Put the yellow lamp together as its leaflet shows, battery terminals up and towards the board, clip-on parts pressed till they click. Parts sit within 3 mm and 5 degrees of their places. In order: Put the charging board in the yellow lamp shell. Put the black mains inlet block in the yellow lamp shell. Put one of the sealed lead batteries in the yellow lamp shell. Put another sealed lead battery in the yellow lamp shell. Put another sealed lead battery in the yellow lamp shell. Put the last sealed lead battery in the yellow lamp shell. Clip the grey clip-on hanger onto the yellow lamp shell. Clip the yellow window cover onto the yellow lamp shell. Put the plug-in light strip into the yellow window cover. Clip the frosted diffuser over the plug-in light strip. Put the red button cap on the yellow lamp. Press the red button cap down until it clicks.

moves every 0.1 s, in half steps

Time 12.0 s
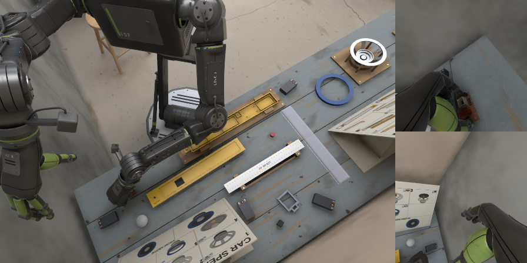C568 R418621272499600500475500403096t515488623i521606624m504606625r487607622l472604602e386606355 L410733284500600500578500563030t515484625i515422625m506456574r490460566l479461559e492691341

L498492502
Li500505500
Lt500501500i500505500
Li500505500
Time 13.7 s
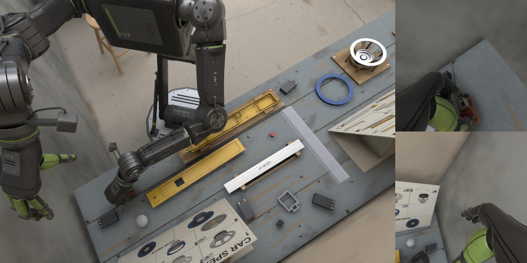C568 R418621272499600500475500403096t515488623i521606624m504606625r487607622l472604602e386606355 L410729284500600500578500563020t515480624i516433625m506456567r490460559l479460554e492690339

L500460502m500500497r500499498l500499498
L498458502
L498462502
L498468502m500499498r499499499l500499499
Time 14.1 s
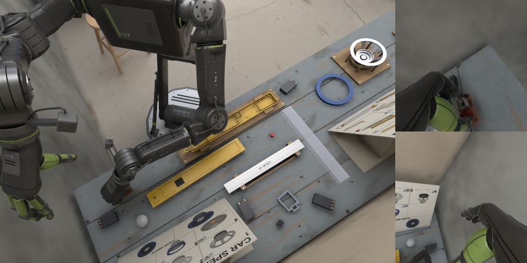C568 R418621272499600500475500403096t515488623i521606624m504606625r487607622l472604602e386606355 L410721284500600500578500563020t515480624i516433625m506456564r490459558l479459552e492688338

L498472502
L498482502
Lr500499499
hold
hold
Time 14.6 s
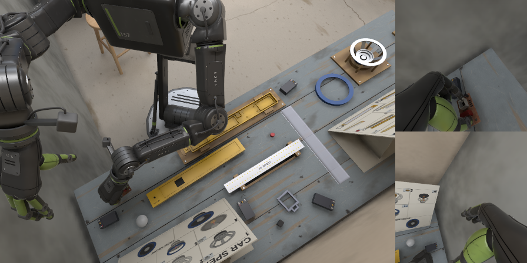C568 R418621272499600500475500403096t515488623i521606624m504606625r487607622l472604602e386606355 L410717284500600500578500563021t515480624i516433625m506455563r490458556l478458551e492686337

B500502504
B501509516
B501520534
B502529550
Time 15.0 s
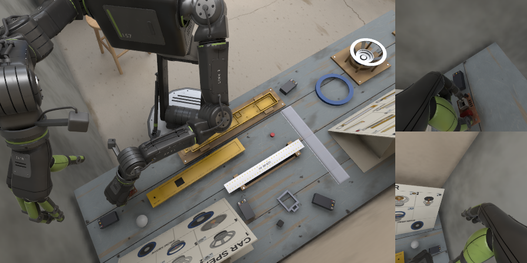C568 R427621271500600500480500402096t515488623i521606624m504606625r487607622l472604602e394606351 L419717282501600500574499567021t515480624i516433625m506455563r490458556l478458551e500686338

L514498499500498502500 B502534559
B502535561
B501531554
B501523541
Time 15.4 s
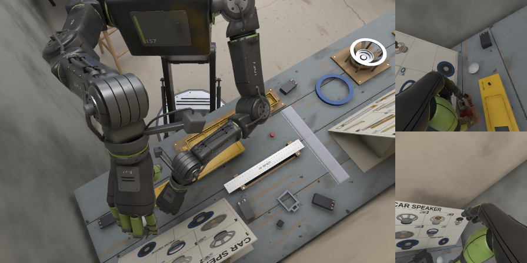C568 R468622266499600500496500400096t515488623i521606624m504606625r487607622l472604602e421606340 L457717276500600500562500578020t515480624i516433625m506455563r490458556l478458551e528686346

B500513524
R481498504
hold
hold
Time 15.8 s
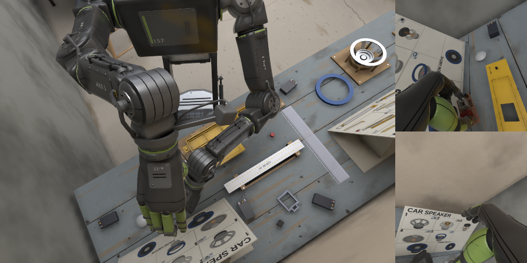C568 R479621267500600500501500400096t515488623i521606624m504606625r487607622l472604602e426607338 L468717276500600500558500582020t515480624i516433625m506455563r490458556l478458551e533686348

hold
R512498506500500500500
hold
R499498504
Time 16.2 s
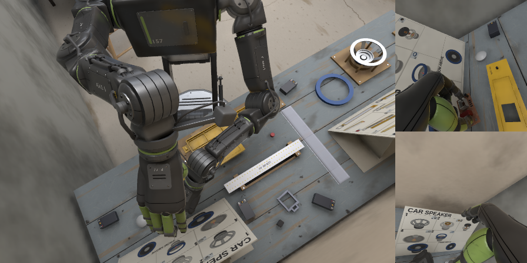C568 R480621267500600500501500400096t515488623i521606624m504606625r487607622l472604602e427606338 L469717276500600500558500582020t515480624i516433625m506455563r490458556l478458551e534686348

L497498503
hold
hold
R499498504 L503482520
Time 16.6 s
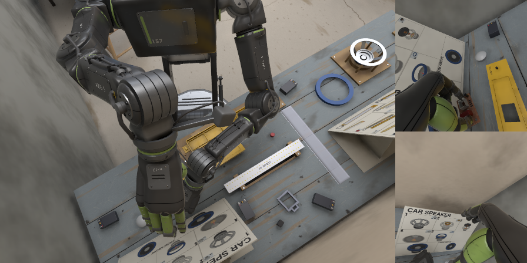C568 R480621267500600500501500400096t515488623i521606624m504606625r487607622l472604602e427606338 L468717276500600500558500582020t515480624i516433625m506455563r490458556l478458551e534686348

L507462537500502500500
L516444552500506500500
L528434561500508500500
L541428564502512500500
